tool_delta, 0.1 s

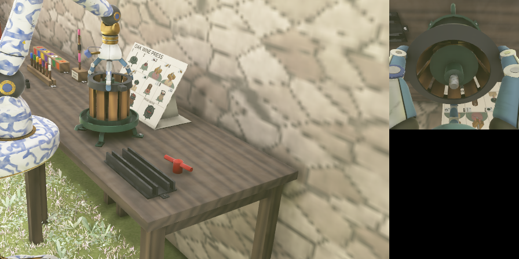R -283 548 1727, 0 100 0, -11 0 99, 142, tips 0 -90 141, 76 43 142, -79 45 141. Base. Camera 764, 3 39 92, 100 -8 0

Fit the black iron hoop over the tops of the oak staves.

R500500502499500500500t498529508i472485508m539474508 B500500500
